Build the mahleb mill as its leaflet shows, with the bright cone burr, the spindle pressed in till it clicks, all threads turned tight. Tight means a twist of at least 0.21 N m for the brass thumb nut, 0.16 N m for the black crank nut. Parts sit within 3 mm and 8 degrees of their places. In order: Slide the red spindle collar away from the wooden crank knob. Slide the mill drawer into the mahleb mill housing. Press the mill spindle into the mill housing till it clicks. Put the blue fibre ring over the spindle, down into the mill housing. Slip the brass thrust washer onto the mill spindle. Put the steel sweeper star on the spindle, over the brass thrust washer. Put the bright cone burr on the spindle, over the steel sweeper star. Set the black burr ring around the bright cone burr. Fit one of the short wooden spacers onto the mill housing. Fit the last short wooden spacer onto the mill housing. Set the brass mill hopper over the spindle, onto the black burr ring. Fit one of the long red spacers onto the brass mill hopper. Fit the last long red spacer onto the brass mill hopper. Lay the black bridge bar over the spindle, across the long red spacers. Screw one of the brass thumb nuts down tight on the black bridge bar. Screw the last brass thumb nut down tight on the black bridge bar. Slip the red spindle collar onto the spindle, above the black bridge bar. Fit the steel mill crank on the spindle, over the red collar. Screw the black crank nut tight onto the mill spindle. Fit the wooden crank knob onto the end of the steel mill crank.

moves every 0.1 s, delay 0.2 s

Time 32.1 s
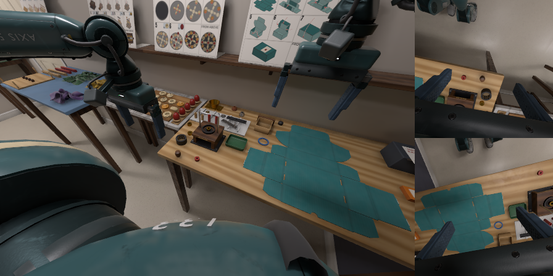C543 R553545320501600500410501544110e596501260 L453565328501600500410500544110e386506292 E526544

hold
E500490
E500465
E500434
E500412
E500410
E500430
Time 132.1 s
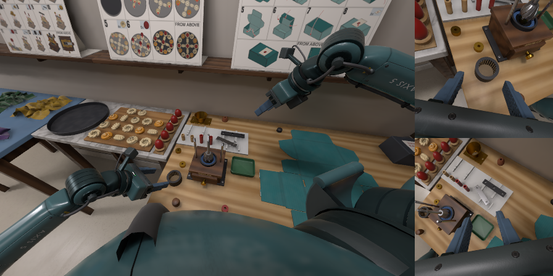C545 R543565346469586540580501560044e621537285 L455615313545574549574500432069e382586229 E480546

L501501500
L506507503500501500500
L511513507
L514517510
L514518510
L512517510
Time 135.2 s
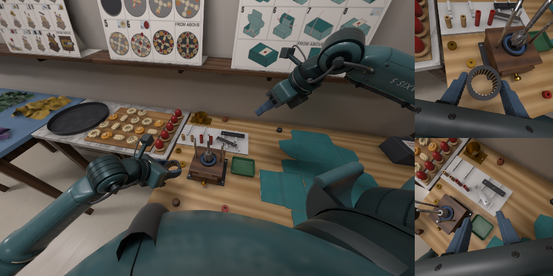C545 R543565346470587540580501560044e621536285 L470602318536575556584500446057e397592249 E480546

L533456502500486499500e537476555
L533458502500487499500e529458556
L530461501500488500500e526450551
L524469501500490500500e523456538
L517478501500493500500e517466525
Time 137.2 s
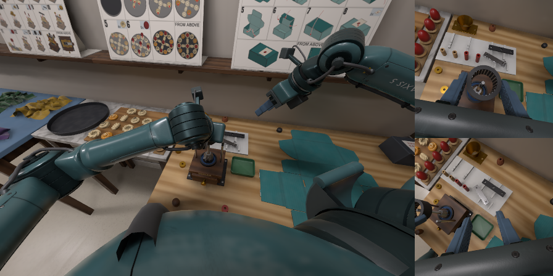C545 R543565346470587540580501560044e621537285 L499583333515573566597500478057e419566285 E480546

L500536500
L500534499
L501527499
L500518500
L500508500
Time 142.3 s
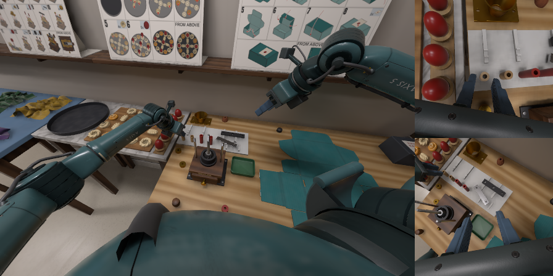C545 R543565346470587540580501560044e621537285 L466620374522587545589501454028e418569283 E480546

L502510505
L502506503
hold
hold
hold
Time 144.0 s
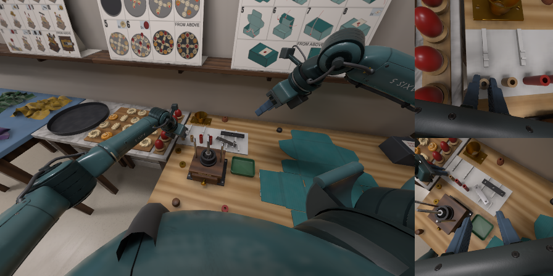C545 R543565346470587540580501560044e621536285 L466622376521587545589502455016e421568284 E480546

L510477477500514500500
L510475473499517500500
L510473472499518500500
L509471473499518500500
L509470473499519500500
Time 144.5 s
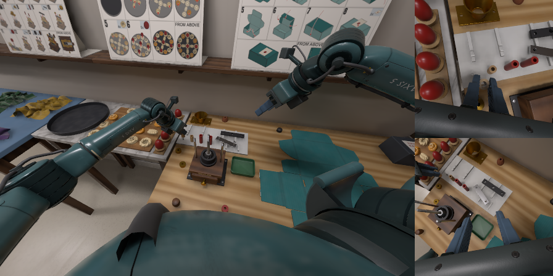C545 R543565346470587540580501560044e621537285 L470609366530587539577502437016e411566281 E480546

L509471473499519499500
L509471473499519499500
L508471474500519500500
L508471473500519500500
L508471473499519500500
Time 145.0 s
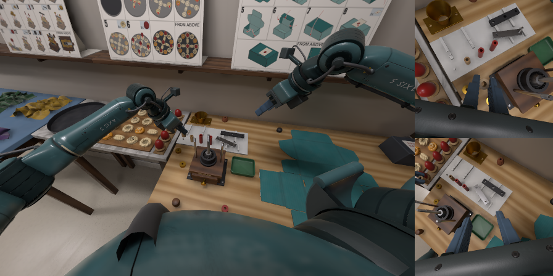C545 R543565346470587540580501560044e621537285 L475593352542587527552501415016e405560280 E480546

L509472473499518500500
L510476474499517500500
L510483477499514500500
L510490483500510500500
L506496491500506500500
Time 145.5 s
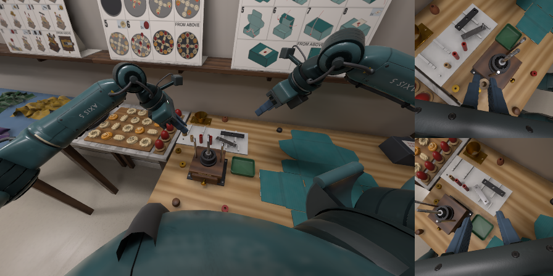C545 R543565346470587540580501560044e621537285 L480579338548587511522501402016e403555281 E480546

L502499497
hold
hold
L509503502
L517505503
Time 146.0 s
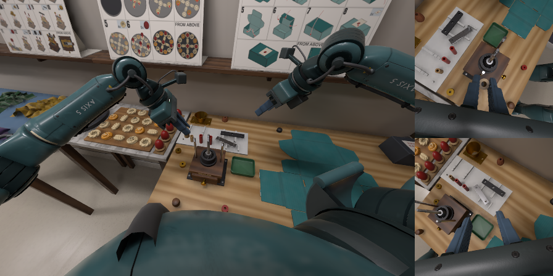C545 R543565346470587540580501560044e621536285 L482577334549587508514501401016e404555281 E480546

L515507503
L508508502
L503510501
L501511500
L501511500
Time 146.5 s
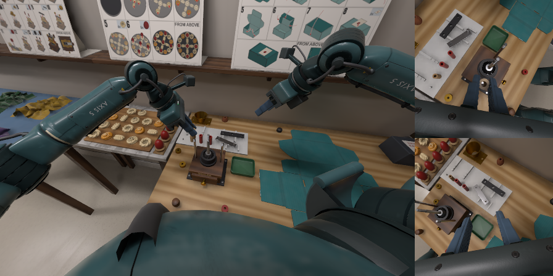C545 R543565346470587540580501560044e621536285 L487580335549587508515500401016e407556283 E480546

hold
hold
hold
L500505500
L499500500
L499499500
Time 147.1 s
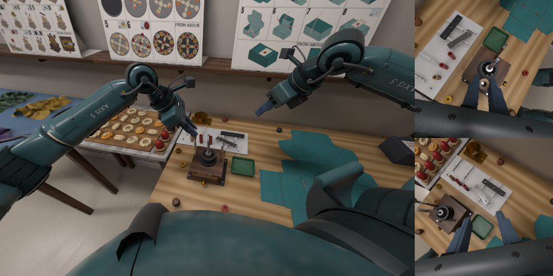C545 R543565346470587540580500560044e621537285 L487580336550586508515501401016e407556283 E480546

hold
L500501500
L500504500
hold
hold
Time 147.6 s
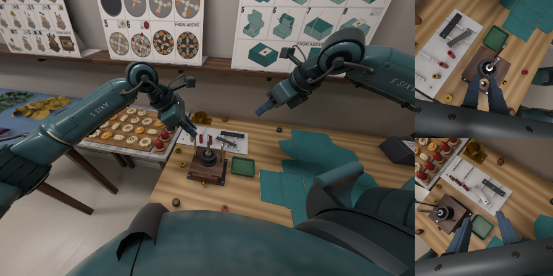C545 R543565346470587540580501560044e621537285 L487580336549587508515501401016e407556283 E480546

L502501500
L503499500
hold
hold
L500502500
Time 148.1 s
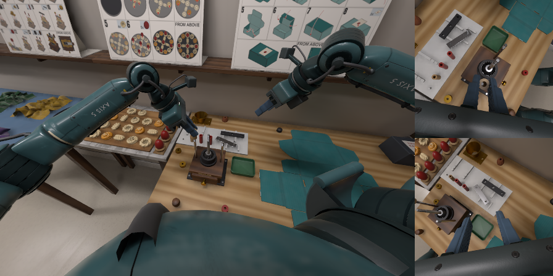C545 R543565346470587540580501560044e621537285 L488580335549587508515501401016e408556283 E480546

L500504500
L500504500
hold
hold
hold
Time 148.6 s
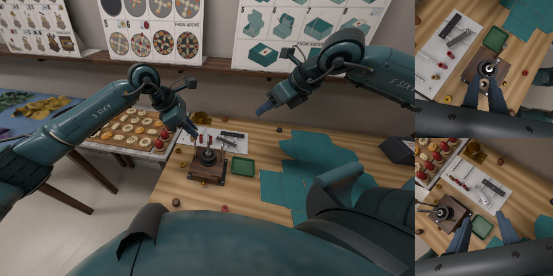C545 R543565346470587540580501560044e621536285 L488581335549587508515501401016e408556283 E480546

L500509500
L500520500
L500528501500499499500
L501530501
L501531500500500500500
L501532500
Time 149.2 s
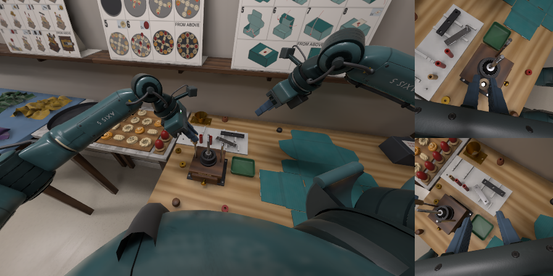C545 R543565346470587540580500560044e621537285 L488590336550586508516501401016e407562281 E480546

L501532501e504518495
L501530500
R500500500 L501523501
L501517500
L502509500
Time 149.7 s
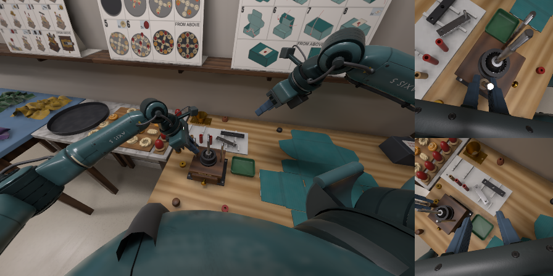C545 R543565346470587540580501560044e621536285 L488606335549587508515500401016e408569278 E480546

hold
hold
R491506505500497500485 L501500500500500500510
R480513509500494500500 L500498500500499499507
R469520514500494499500 L495491500
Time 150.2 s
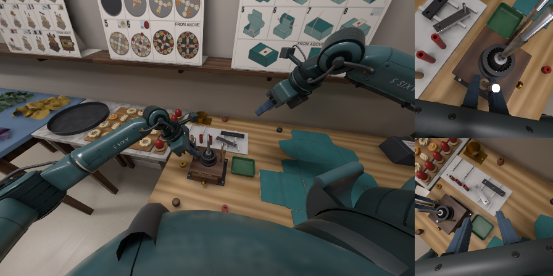C545 R542565346469586540580501560044e621536287 L488609335549587508515501401016e408571278 E480546

R463524516501495499500e479481533 L491480499500500500500
R459528516e476481535 L493467499
R460529516 L497457499
R460531516500500501500 L496452498500499500500
R460530516 L491452496499496500500
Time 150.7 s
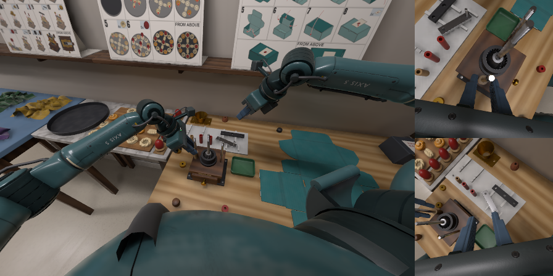C545 R524578354467587537574499567029e609527304 L486599335550586508516501401023e405565279 E480546

R460530515500499501500 L478467490499490500500
R460531515500498500500 L466483484500485500500
R460532514501497500500e458503528 L459491481500482500500
R460532514501497500500e458508525 L458493481499481500500
R463531513501496500500e460513521 L458493481499481500500
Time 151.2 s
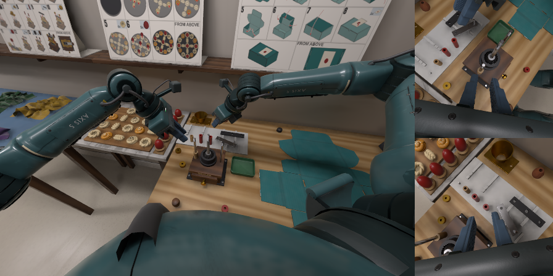C545 R503594362466587536573500568029e588527321 L475581330548586517532501405023e393558272 E480546

R466529512500496501500e465514516 L459493481499482500500
R473523510500497501500 L458492481500482500500
R481516507501498500500 L458493480500482500500
R490507504501499500500 L458493480499481500500
L459492480499481500500
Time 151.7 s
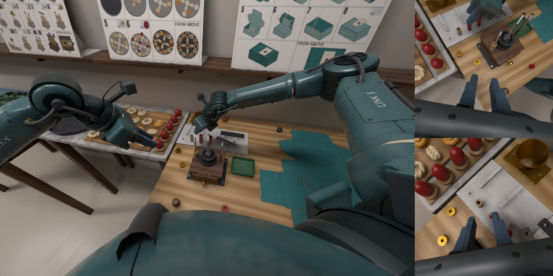C545 R485609368464587534568500573029e571533329 L452576320539586532563500422023e377556253 E480546

L458492481499482500500
L458493481499482500500
L457493480500482500500
L458492480500482501500
L458492480499481501500
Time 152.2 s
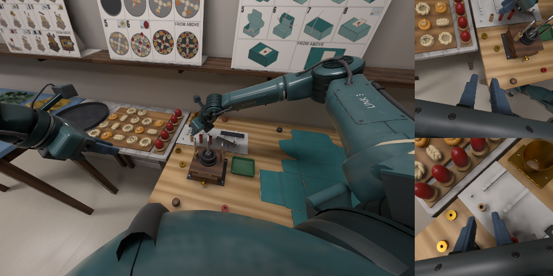C545 R484610368464587534568500573029e570533329 L429572309526586543586499448023e367551230 E480546

L457493480499481500500
L457493480500482500500
L458492480500482500500
L459492481499482500500
L462493482499483500500
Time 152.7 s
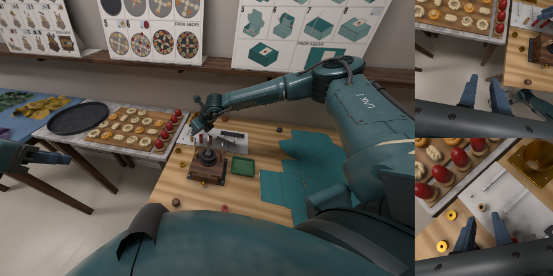C545 R484610368464587534568500573029e570533329 L406568298510586549598500480023e365543206 E480546

L470495486500487500500
L480497490500491500500
L489499495
hold
hold
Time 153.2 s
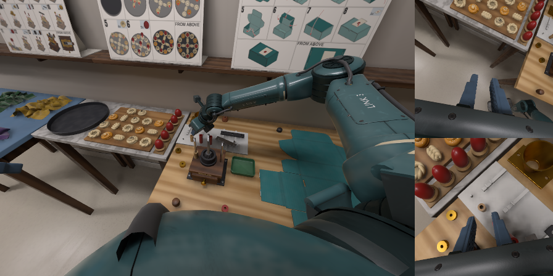C545 R484610368464587534568500573029e570533329 L390565290498587550600499505023e368536194 E480546

hold
R496508502
R491515505
R489519506
R489519506
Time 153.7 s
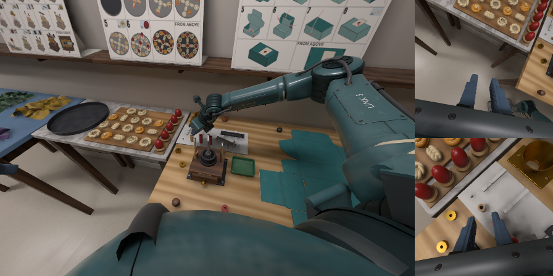C545 R483612369464587534568500573029e567535330 L389565290498587550600499505023e368536194 E480546

R491518506
R493516506
R495513505
R496510504500499500500
R497505503
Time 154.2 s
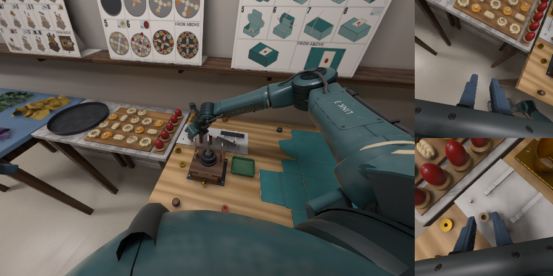C545 R478621372464587534568500573029e561541331 L389565290498587550600499505023e368537194 E480546

hold
hold
hold
R500500500500500500471
hold
hold
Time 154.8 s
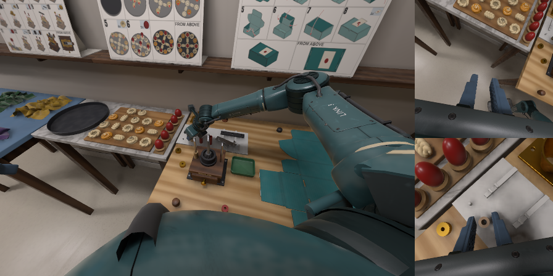C545 R477623373463587534567500574029e560542331 L389565290498587550600499505023e368537194 E480546

hold
hold
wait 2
R500490500
R501479499500499500500e505484500
R503469496500497500500
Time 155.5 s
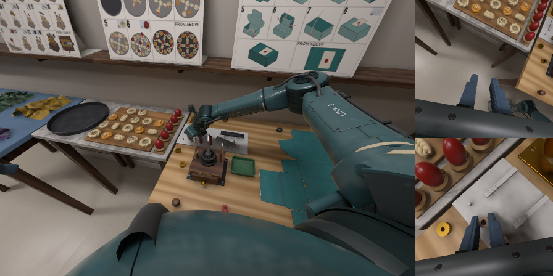C545 R477623373463587534567500574016e560542331 L389565290498587550600499505023e368537194 E480546

R506464493500496500500
R511459488500493500500
R514455484500491500500
R518455479499490500500
R521458476499489500500
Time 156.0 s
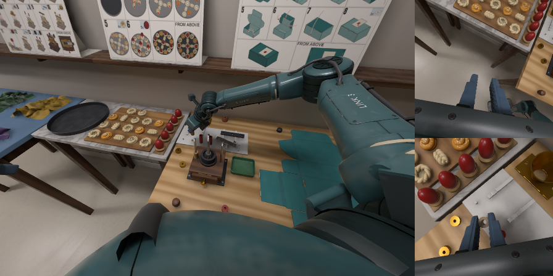C545 R480605369461586531561499579016e571531329 L389565290498587550600499505023e368536194 E480546

R525463472500489500500e535484483
R527468469500489500500
R530473466499489500500
R532476464499490500500
R533478463499490499500
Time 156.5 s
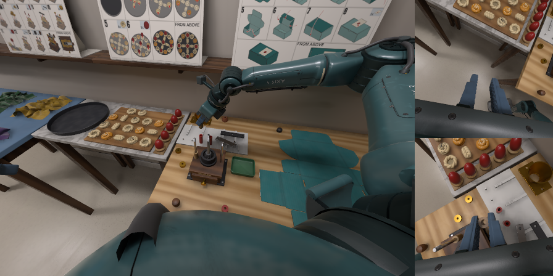C545 R493585355455586523544499590016e591524319 L389565290498587550600499505023e368536194 E480546

R533479463499490499500
R533483464499490500500
R531489466500490500500
R524501473500491500500
R516509482499494500500
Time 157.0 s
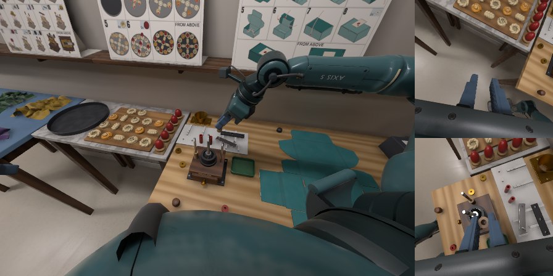C545 R510574335452586514527500596016e610528303 L389565290498587550600499505023e368536194 E480546

R508509491
R503504497
hold
hold
R490503502
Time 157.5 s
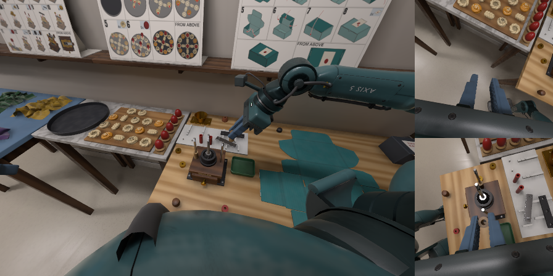C545 R516576328451586510520500598016e614531298 L389565290498587550600499505023e368536194 E480546

R482505503e485488517
R483507502e487490515
R489508501
R495511500
R499511500500499500500
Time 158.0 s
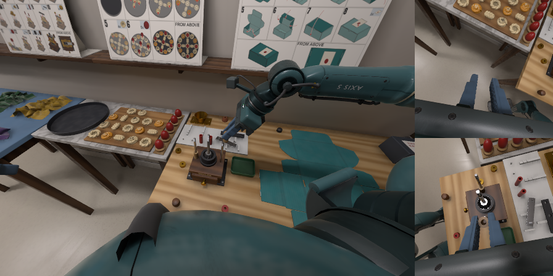C545 R510578329451587510520500598016e609528303 L389565290498587550600499505023e368536194 E480546

R500507500 L500500500
hold
hold
R500509500
R500519500
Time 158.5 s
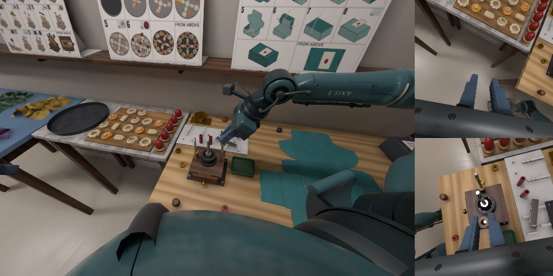C545 R510582329451587510520500598016e609529304 L389565290498587550600499505023e368536194 E480546

R500526500
R500528500
R501530500
R501530500
R501529500
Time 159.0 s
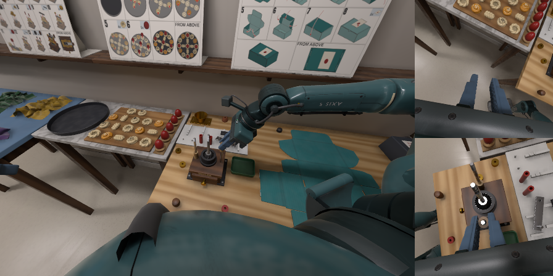C545 R509594329451587509520500598016e608533306 L389565290498587550600499505023e368536194 E480546

R500527500e494505506
R500521500e496502505
R501514500
R501507500
R500503500
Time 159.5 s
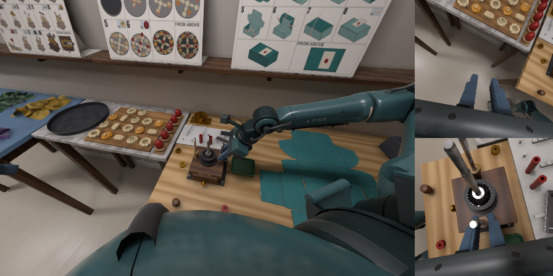C545 R510607329451587509520500598016e606535308 L390565290498587550600499505023e368536194 E480546

hold
hold
R500500500500500500510
R501499500500500500507
R504491500
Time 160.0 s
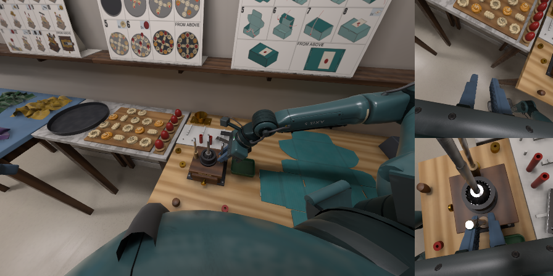C545 R510608329451587510520500598020e606536308 L389565290498587550600499505023e368536194 E480546

R507480499
R506467499
R502457500
R498451501
R494449503500500500500e500485499
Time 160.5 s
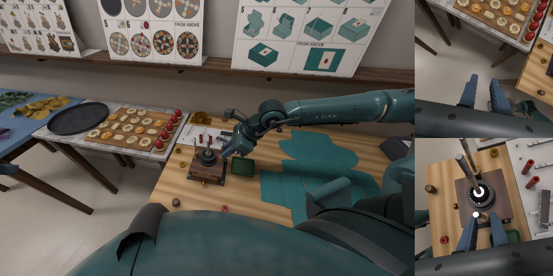C545 R512595329451586510520500598023e610533303 L389565290498587550600499505023e368537194 E480546

R484452509500503501500e488479510
R474458515500505501500
R467464521500507501500
R465472525501508502540
R468492531501508502540
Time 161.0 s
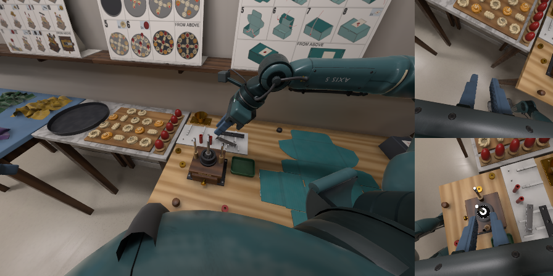C545 R502571335451586513526500597023e602523310 L389565290498587550600499505023e368537194 E480546

R473515535501509503540e472496520
R480533535501508503540
R487541532502507502540
R490545530502507501540
R490545530501507502500
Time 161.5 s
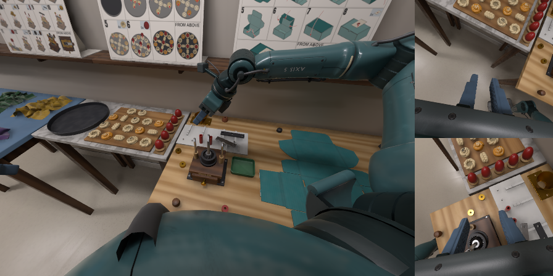C545 R489579352450584522540500592062e588522320 L390565290498587550600499505023e368536194 E480546

R490546531501507502500
R491545532501507502500e478517512
R493542534502507501500
R497538538502507501500
R503532544501507502500
